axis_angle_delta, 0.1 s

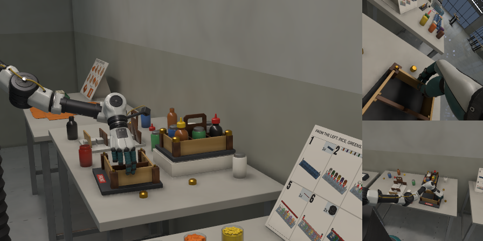R 243 -800 920, 2 -3 -100, -48 -87 2, 0, tips 15 39 124, 24 54 126, 7 54 125, -10 41 59, -20 38 57. Base. Camera -710 -1990 1431, 69 69 -23, 70 -71 -2

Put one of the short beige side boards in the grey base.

position: 0.0 0.0 -0.4; rotation: -0.98 -0.09 0.16 0.2; gripper: 0.0; thumb: 0.2 2.0 -0.8; index: -0.3 -1.1 -0.4; middle: -0.1 -1.0 -0.5; ring: 0.0 0.0 0.0; little: 0.1 0.0 0.0
base: 0.0 0.0 0.0
